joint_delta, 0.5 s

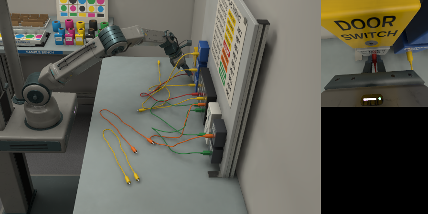R joints -2 52 46 76 -75 49 70, 733 289 60, 59 1 -81, 2 -100 0, 13. Torso joints 444. Base. Camera 495 -1257 968, 5 81 -59, 100 -3 4

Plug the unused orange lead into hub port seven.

R501495501506502501501512 B500500500
